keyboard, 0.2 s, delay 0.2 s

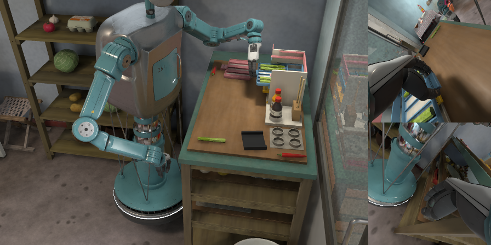R -125 1197 1250, 0 100 0, 42 0 91, 19, tips 15 30 124, 24 64 125, 6 64 126. L 320 916 1657, 16 99 -3, 19 0 98, 42, tips 15 -19 124, 24 -76 125, 7 -76 125. Base. Camera 1836, -2 59 81, 100 3 0

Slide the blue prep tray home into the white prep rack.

L> d20 s4 x15
